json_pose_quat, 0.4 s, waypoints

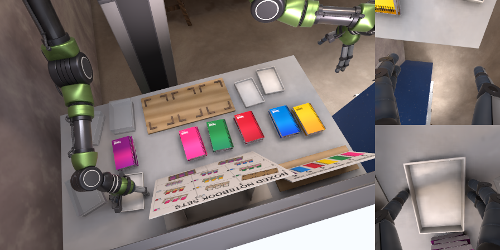R 600 -211 19, 15 -2 -99, -17 -99 0, 105, tips 0 -61 146, 12 60 147, -12 61 147. L 316 715 170, 0 0 -100, -100 0 0, 126, tips 0 75 145, 12 -74 147, -12 -74 147. Base. Camera 755 26 881, -40 6 -91, 27 96 -6
{"right": {"position": [0.600, -0.211, 0.019], "rotation": [0.005, 0.994, -0.083, 0.077], "gripper": 0.105, "thumb": [0.000, -0.061, 0.146], "index": [0.012, 0.060, 0.147], "middle": [-0.012, 0.061, 0.147]}, "left": {"position": [0.316, 0.715, 0.170], "rotation": [0.001, 0.707, -0.707, 0.000], "gripper": 0.126, "thumb": [0.000, 0.075, 0.145], "index": [0.012, -0.074, 0.147], "middle": [-0.012, -0.074, 0.147]}, "base": [0.000, 0.000, 0.000]}

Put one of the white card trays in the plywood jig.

{"right": {"position": [0.590, -0.209, 0.019], "rotation": [0.005, 0.994, -0.077, 0.077], "thumb": [0.000, -0.062, 0.145], "index": [0.012, 0.061, 0.147], "middle": [-0.012, 0.061, 0.146]}}
